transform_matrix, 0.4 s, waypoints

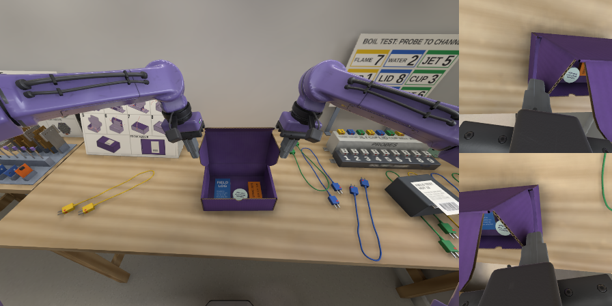R 501 -163 183, 2 17 -99, 9 -98 -17, 0. L 502 102 183, 2 -17 -98, -9 -98 17, 0. Base. Head 0 43. Camera 132 0 524, 73 0 -68, 0 -100 0
right matrix: 0.996 0.087 0.016 0.501 0.083 -0.982 0.171 -0.163 0.030 -0.169 -0.985 0.183; gripper: 0.000
left matrix: 0.996 -0.087 0.015 0.502 -0.083 -0.981 -0.173 0.102 0.030 0.171 -0.985 0.183; gripper: 0.000
base: 0.000 0.000 0.000
head: -0.001 0.749

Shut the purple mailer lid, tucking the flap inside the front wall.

right matrix: 0.986 0.024 0.166 0.471 0.002 -0.991 0.135 -0.146 0.168 -0.132 -0.977 0.147
left matrix: 0.987 -0.023 0.160 0.472 0.000 -0.990 -0.138 0.086 0.161 0.136 -0.977 0.146
